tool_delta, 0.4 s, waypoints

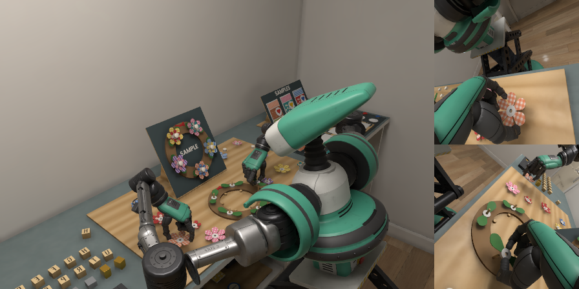R 139 775 1182, 2 100 -1, -67 1 -74, 8, tips 17 29 107, 18 60 108, 7 44 71, -10 41 64, -21 39 57. L -133 763 866, 0 100 0, -99 0 15, 35, tips 15 -12 124, 15 -82 126, 6 -43 72, -10 -40 63, -22 -40 57. Base. Camera 829, -1 45 89, 100 2 0

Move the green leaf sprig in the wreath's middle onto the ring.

R506499512502501499499t500500499i500499500m500500500r500500500l500500500 L500500500500500500497t500498500i500501500m500500501r500500500l500500500 B500500500
